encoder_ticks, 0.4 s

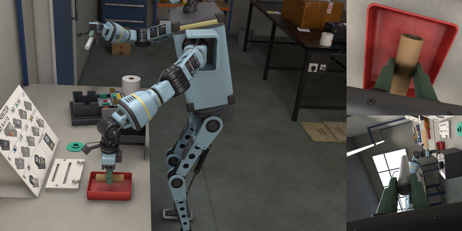R joints 70 35 -45 85 137 -57 22, 539 -77 350, 1 100 0, 0 0 -100, 20. L joints 100 73 -120 48 113 -65 -30, 375 729 56, -1 0 -100, 1 -100 0, 30. Torso joints 489. Base. Camera 269 2025 959, -8 -90 -44, -100 5 7
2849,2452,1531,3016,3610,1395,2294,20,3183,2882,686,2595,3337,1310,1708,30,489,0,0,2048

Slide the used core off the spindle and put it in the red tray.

2849,2452,1531,3016,3611,1395,2293,0,3103,2849,703,2546,3388,1350,1672,28,489,0,0,2048
